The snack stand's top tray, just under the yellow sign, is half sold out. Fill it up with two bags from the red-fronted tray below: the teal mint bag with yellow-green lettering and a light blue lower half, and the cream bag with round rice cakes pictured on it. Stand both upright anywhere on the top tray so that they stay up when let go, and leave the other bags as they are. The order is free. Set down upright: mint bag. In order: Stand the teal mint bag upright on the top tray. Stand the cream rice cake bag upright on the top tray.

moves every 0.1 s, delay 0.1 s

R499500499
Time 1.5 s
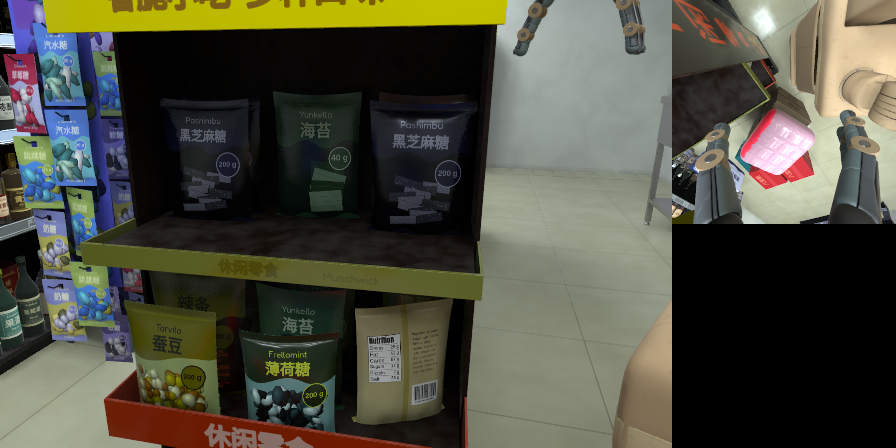C516 R571492407500600500574500433106t500437622i510562623m490562623e597466373

R499502499
R499507500e500507500
R499513500e499515502
R499520499e500519500
R499525499e502519497
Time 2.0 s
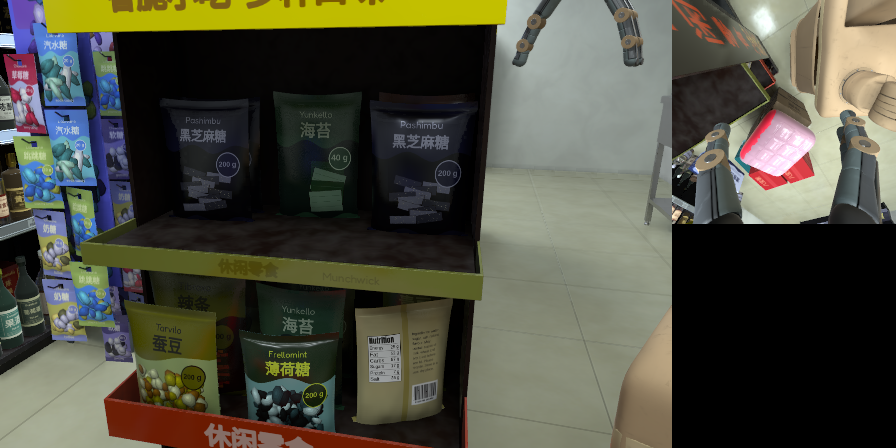C516 R571496407500600500574500432106t500437622i510562623m490562623e597469373

R499526499e503519496
R499523499e501520498
R499522500e500521500
R499521500e500521500
R499520499e500520500
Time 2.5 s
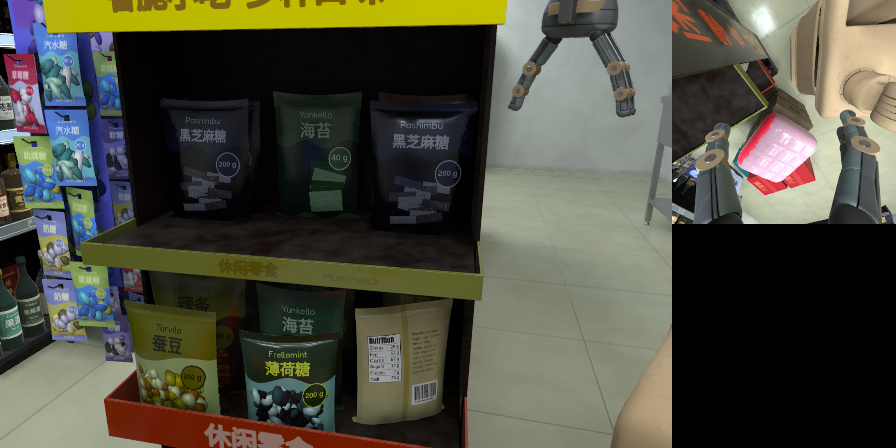C516 R571509407500600500574500433106t500437622i510562623m490562623e598481372

R498519499e499520501
R499520500e500520500
R499521500e500520500
R499520499e500520500
R499520499e500520500
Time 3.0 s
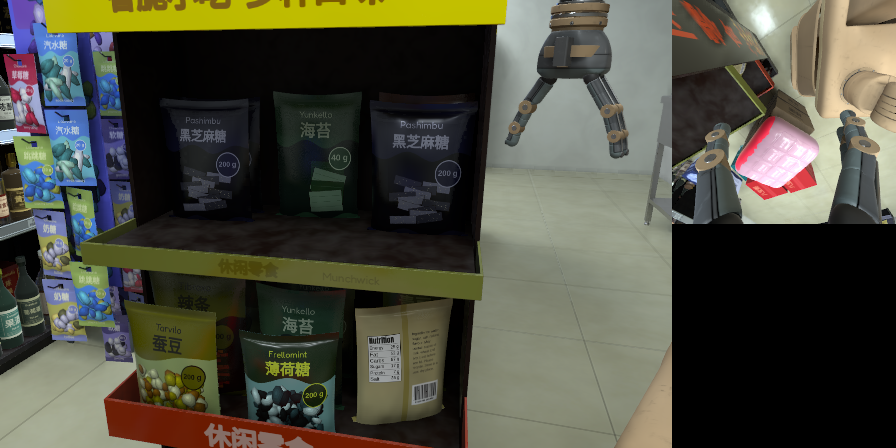C516 R571520407500600500574500433106t500437622i510562623m490562623e598492372

R499518500e499521502
R499513500e496521505
R499506499e497513504
hold
R499500500
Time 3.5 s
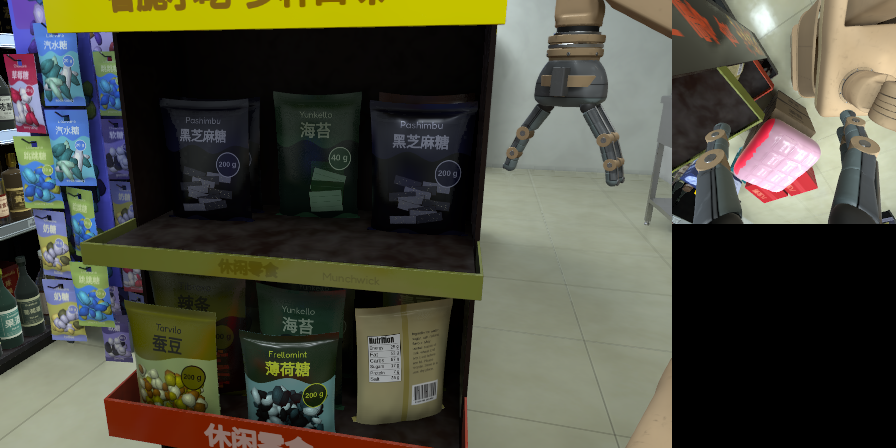C516 R571527407500600500574500432106t500437622i510562623m490562623e597502373

hold
hold
R499500499501497500500t500501500i500499500m500499500
R498500499502493500500t500506500i500494500m500494500
R496499499504487500500t500512500i500488500m500488500
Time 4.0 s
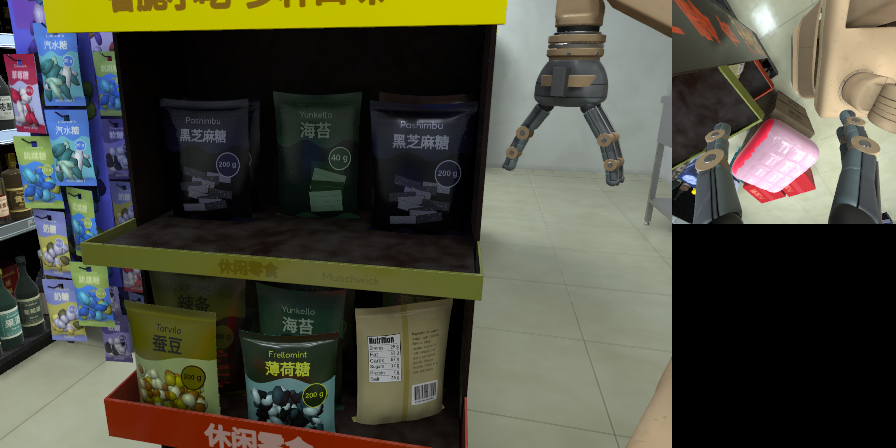C516 R571527407500600501576501435106t500437622i510562623m490562623e597502373

R494499498505481500500t500511500i500489500m500489500
R492499498508474500500t500509499i500490499m500490499
R489499499511469500500t500507499i500490499m500490499
R487501498512465500500t500506500i500489500m500489500
R485503498513463501500t500506500i500488500m500488500
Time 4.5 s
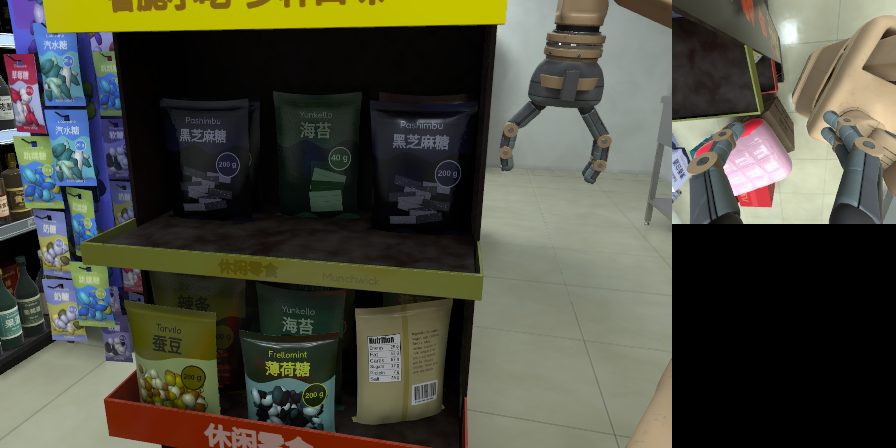C516 R567527407496599515597507477077t500453622i510544623m490544623e600501368

R484505499514463501500t500506500i500489500m500489500
R483506499515463501500t500507500i500495500m500495500
R481508499515464501500t500508500i500496500m500496500
R480509499516464501500t500509500
R479511498517464501500t500503500i500493499m500493499
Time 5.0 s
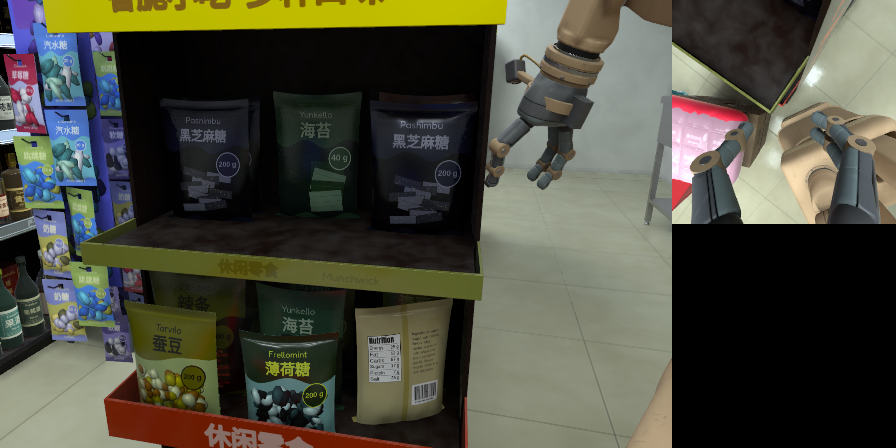C516 R557530406478592533588504548056t500462622i510533623m490533623e608500360

R479512497518464501500t500498500i500499500m500499500
R478513496519464501500t500502500
R477515496519465501500
R477516496520466500500
R476517495522466500500
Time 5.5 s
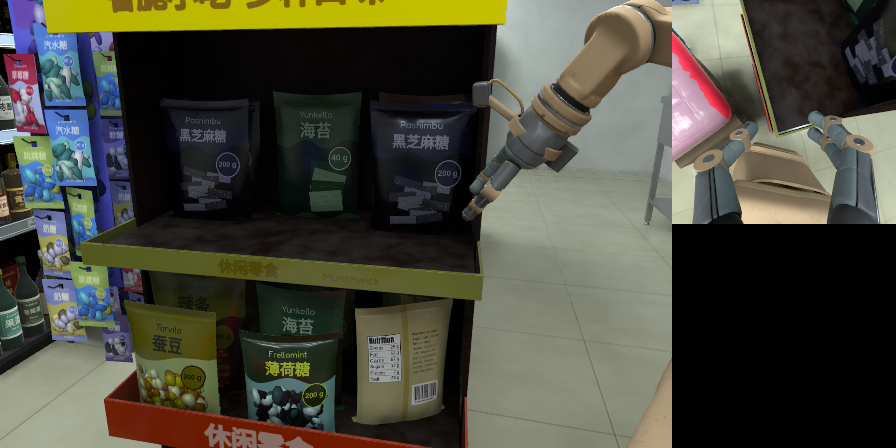C516 R545537404451578538538479590050t500466622i510531623m490531623e616500355

R476518493523467499500
R475519493524468498500
R474521493526469497500
R474522492528471497500
R474523492529473496500
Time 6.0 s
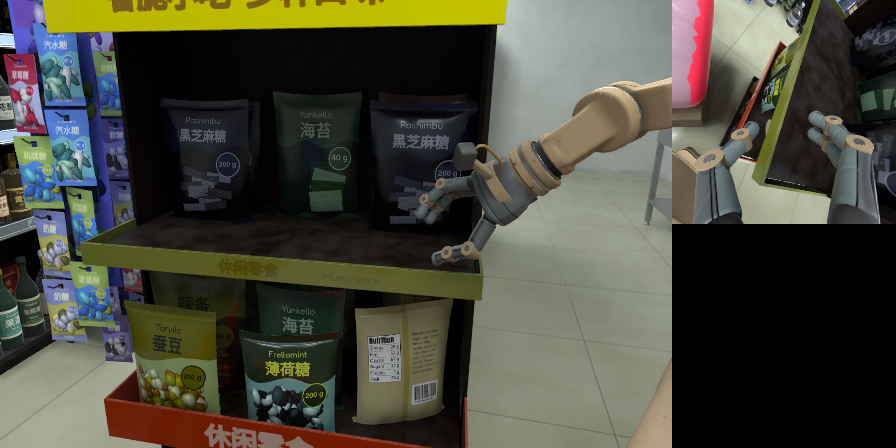C516 R531548400431563535482438577050t500467622i510531623m490531623e616500355

R474525492530474494500
R475526493530477492500
R476527495530481491500
R477529499533484489500
R478532503535485487500
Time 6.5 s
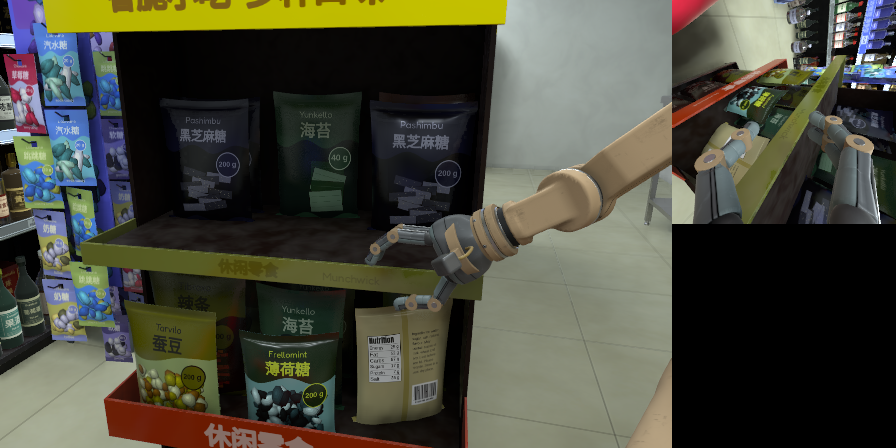C516 R518561397423553536450415517050t500467622i510531623m490531623e604500362

R479533507535487486500
R481533512535489485500
R483533516536491484500
R484532519536492484500
R486530521535494484500
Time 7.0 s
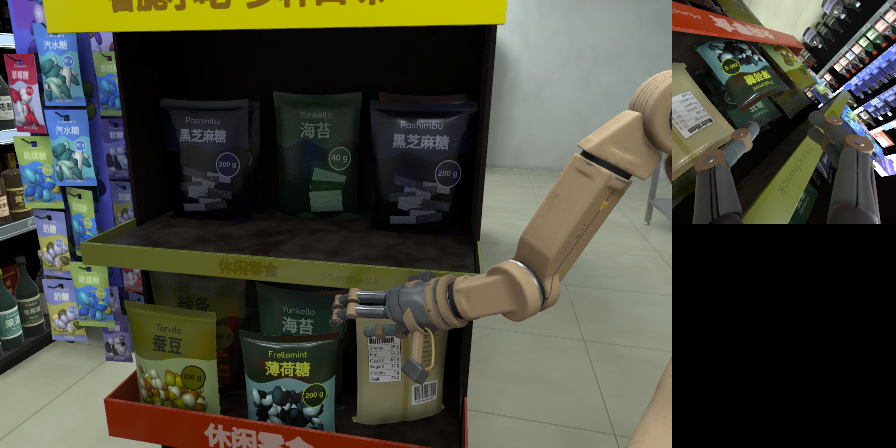C516 R508579404427543553432444453050t500467622i510531623m490531623e579508367

R488528522533495485500
R490524520527496487500
R493518516522497490500
R496513511515498493500
R497508506509499496500
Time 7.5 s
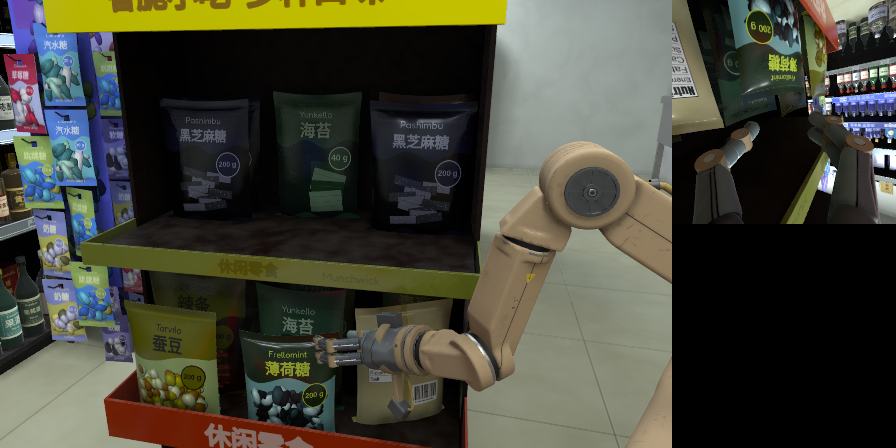C516 R503591415431528567429493430050t500467622i510531623m490531623e561525372

R499504503505499498500
hold
hold
R496499504
R492498510501500501500
